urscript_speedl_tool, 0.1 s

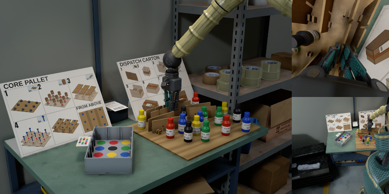R 121 605 1591, 1 100 -1, -64 1 77, 14. Base. Camera 670, 0 33 94, 100 0 0

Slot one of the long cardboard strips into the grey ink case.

speedl(in_tool([0.000, 0.000, 0.000, 0.00, 0.00, 0.00]), a=5)
rq_move(254)
set_base([0.000, 0.000, 0.00])
